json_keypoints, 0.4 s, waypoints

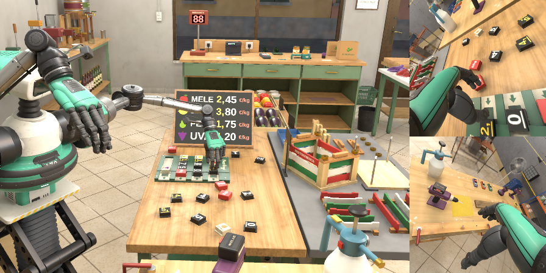R 515 -153 462, 0 0 -100, 100 0 0, 96, tips 15 -12 123, 21 106 124, 4 106 125, -13 107 122, -28 104 102. L 333 602 83, -1 -2 -100, -82 58 0, 53, tips 15 -13 124, 24 -80 125, 6 -81 126, -10 -40 66, -21 -39 60. Base. Camera 1191 -678 775, -54 77 -35, 82 58 2
{"right": {"points": [515.3, -153.1, 581.8, 457.0, -153.2, 461.9, 573.0, -153.2, 461.6], "thumb": [14.9, -12.0, 123.1], "index": [21.1, 105.6, 124.2], "middle": [3.9, 106.3, 125.3], "ring": [-12.5, 106.7, 121.6], "little": [-28.2, 104.4, 102.2]}, "left": {"points": [333.8, 604.3, 203.1, 302.6, 623.1, 83.0, 362.5, 581.0, 83.2], "thumb": [14.5, -12.6, 124.3], "index": [23.6, -80.5, 125.3], "middle": [6.1, -81.2, 125.6], "ring": [-10.1, -40.0, 66.0], "little": [-21.1, -39.0, 59.9]}, "base": [0.0, 0.0, 0.000]}

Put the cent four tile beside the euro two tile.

{"right": {"points": [516.0, -153.2, 581.6, 457.7, -153.4, 461.7, 573.7, -153.3, 461.4]}, "left": {"points": [373.6, 511.0, 200.5, 337.5, 515.7, 80.4, 410.1, 503.4, 80.7], "thumb": [14.7, -13.0, 124.9], "index": [23.6, -80.7, 125.3], "middle": [6.0, -81.4, 125.6], "ring": [-10.1, -40.1, 65.2], "little": [-21.2, -39.1, 59.4]}, "base": [0.1, 0.0, 0.000]}
